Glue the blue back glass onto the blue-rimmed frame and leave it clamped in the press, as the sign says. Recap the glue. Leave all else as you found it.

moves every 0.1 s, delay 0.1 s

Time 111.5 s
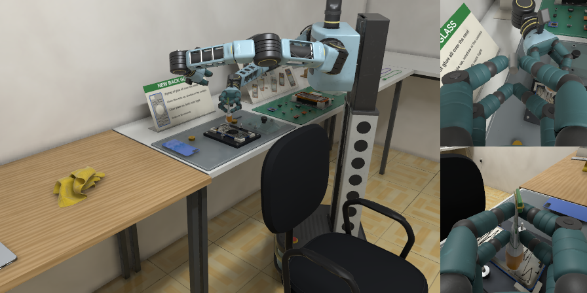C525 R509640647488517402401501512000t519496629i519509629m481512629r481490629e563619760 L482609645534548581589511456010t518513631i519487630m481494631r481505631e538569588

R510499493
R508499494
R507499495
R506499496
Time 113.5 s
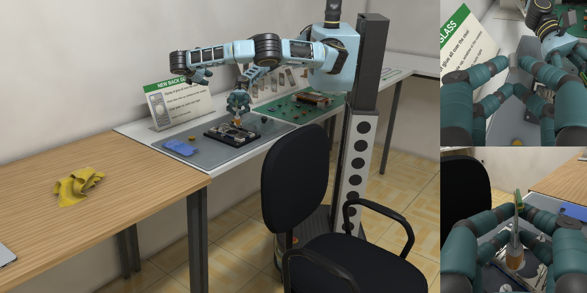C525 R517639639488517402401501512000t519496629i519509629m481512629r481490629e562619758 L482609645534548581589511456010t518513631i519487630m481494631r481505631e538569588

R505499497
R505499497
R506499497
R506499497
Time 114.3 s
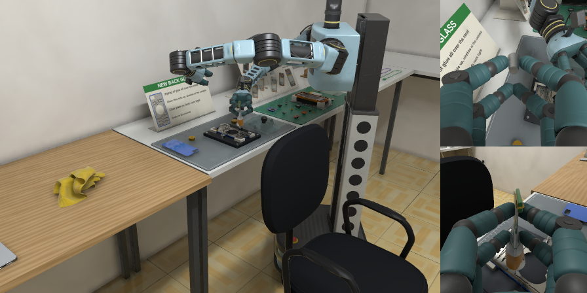C525 R520639637488518402401501512000t519496629i519509629m481512629r481490629e561618758 L482609645534548581589511456010t518513631i519487630m481494631r481505631e538569588

R506499497
R506499497
R505499497
R504499498
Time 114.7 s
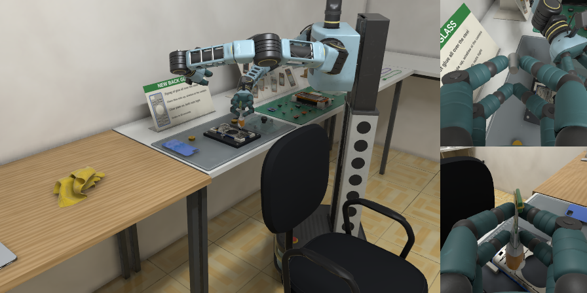C525 R521639636488518402401501512000t519496629i519509629m481512629r481490629e561618757 L482609645534548581589511456010t518513631i519487630m481494631r481505631e538569588

hold
hold
hold
R501499499t499513493i501474483m501473484r501529480
R501499498t499508496i501480489m501480489r501523486
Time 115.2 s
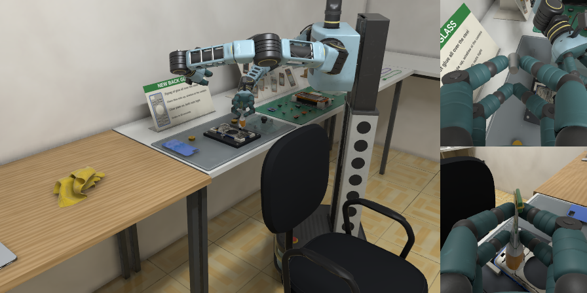C525 R521639635488518402401501512000t519496629i519509629m481512629r481490629e561618757 L482609645534548581589511456010t518513631i519487630m481494631r481505631e538569588

R501499497t499505499i501485493m501484493r501519490
R501499496t500504499i501489494m501487494r501515492
R501499496t500503499i501491496m501489496r501512494
R501500496t500503499i501493497m501491497r501511495
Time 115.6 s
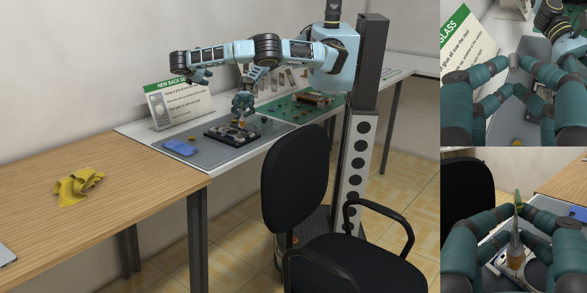C525 R521639634488518402401501512000t518495630i519509629m481513629r481489629e561618756 L482609645534548581589511456010t518513631i519487630m481494631r481505631e538569588

R501500496t500502499i501494497m501492497r501510495
R501500496i501495498m501492497r501509496
R501499496i501496498m501493497r501508497
R500499496i501496498m501493497r501507497
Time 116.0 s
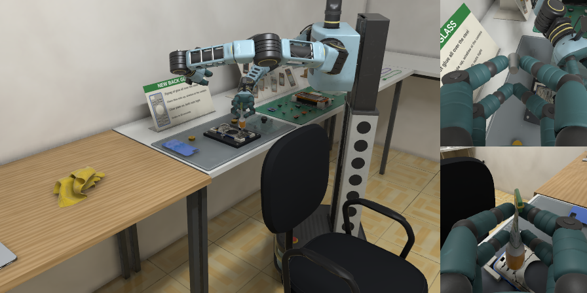C525 R521640633488518402401501512000t518494630i519510630m481515630r481489630e560618755 L482609645534548581589511456010t518513631i519487630m481494631r481505631e538569588

R500499496t500502499
R500499497
R500499497t500501500i501496499
R500499497m500493498 Lt500492496i500512495
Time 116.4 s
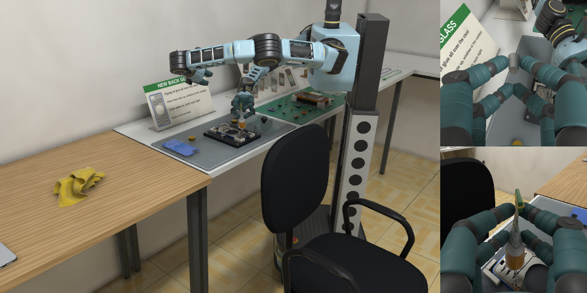C525 R521639631488517402401501512000t518494630i519510630m481515630r481488630e560618754 L482609645534548581589511456010t518513631i519487630m481494631r481505631e538569588

Rr500507498
Ri500497498m500494498
R501499500r500506497
Rr500506497
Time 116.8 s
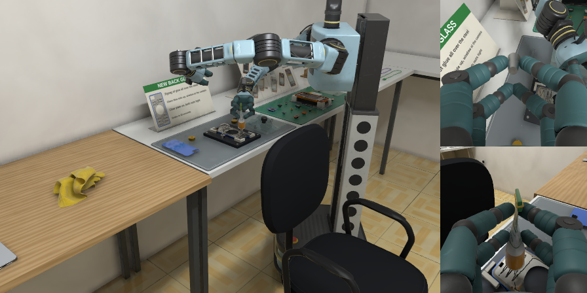C525 R521639630488518402401501512000t518494630i519510630m481515630r481488630e559618753 L482609645534548581589511456010t518513630i519487630m481494631r481505631e538569588

Ri500497499
hold
R501498501t500503499i500495498m500492497r500508497
R501492501t501504498i500494497m500491496r500509496 Lt500493498i500511496m500513494r500486494
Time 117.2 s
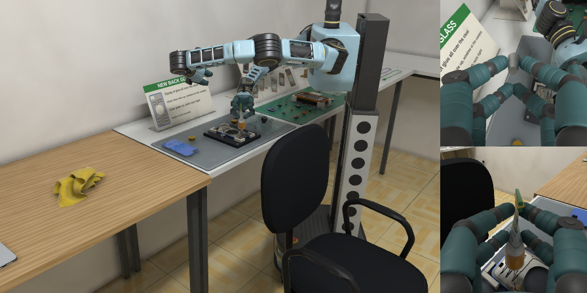C525 R521639630488518402401501512000t518494630i519511630m481515630r481488630e559618753 L482609645534548581589511456010t518513630i519487630m481494631r481505631e538569588

R501485501500500501500r500510496e492485503 Lt500494498r500487494
R502475504502499505500 Li500510496
R502469509504498510500i500494498m500491497 Lm500512494
R502471518509495520500t500503499
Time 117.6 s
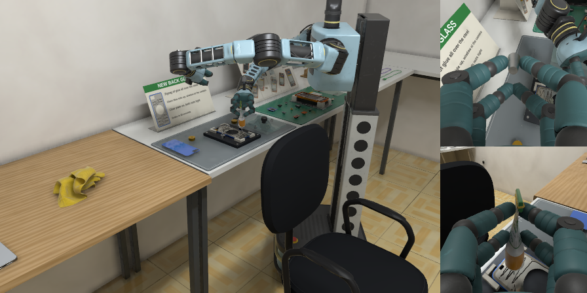C525 R521635631488518402401499512000t519495630i519510629m481515629r481488630e556611755 L482609645534548581589511456011t518513630i519487631m481494631r481505631e538569588

R502479527514493530500
R503487534518490539500 Lr500488494
R504494538520488544500
R504498541522486546500 Lt500494498i500509496
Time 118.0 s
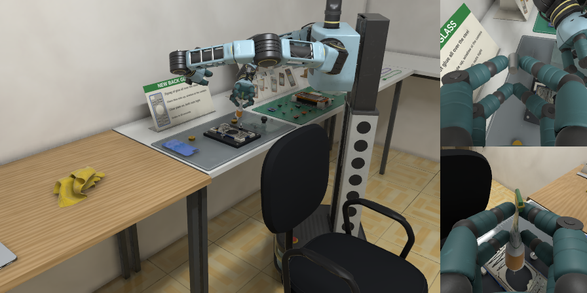C525 R521629638488528405405468502000t519495630i519510630m481515630r481488630e554595762 L482609645534548581589511456011t518513630i519487631m481494631r481505631e538569588

R504500542523484547500e506450522
R503500542524481547500e510456522
R504501542524479546500e513463522
R504502542524477545500e515473521 L506501503
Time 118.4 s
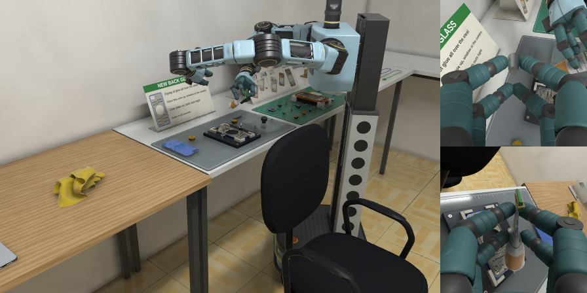C525 R522629649486542410428433480000t519495630i519510630m481515630r481488630e555583767 L482609645534548581589511456011t518513630i519487630m481494631r481505631e538569588

R504503542525475544500t500504498 L511505506
R504505541525473542500 L521511511
R503507541526471541500r500509497 L531517516
R503509540526470539500e514492516 L540523521501501499500
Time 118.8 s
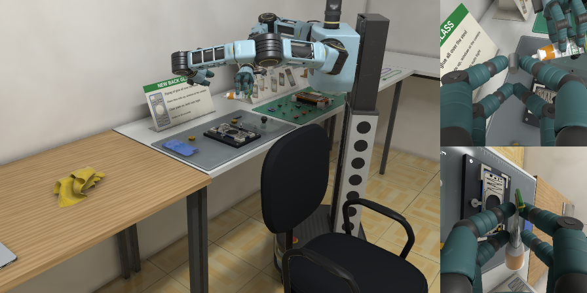C525 R523630662484557419473419449000t519495630i519510630m481515630r481488630e560576774 L484611646534548581589511456011t518513630i519487630m481494631r481505631e539568586

R503510540526468538500e514490515 L547526524
R503511540526466536500 L550529526
R504512540526464535500 L550529527
R504512540527463533500 L545527528
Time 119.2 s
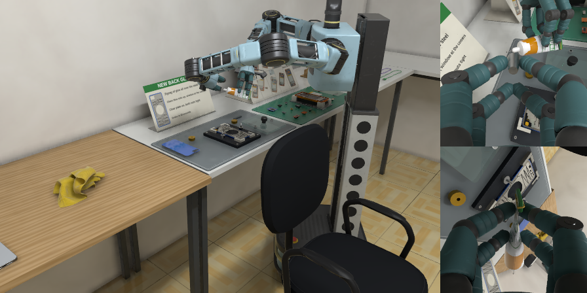C525 R524634674482570431523435428000t519495630i519510630m481514630r481488630e565573779 L496618653535547581589511455011t518513630i519487630m481494631r481505631e544567578

R504512540527462531500 L537524528
R503512540527461529500e510492507 L529521528
R503512539527460527500e509491506 L521518527
R503511534524464523500 L515515523
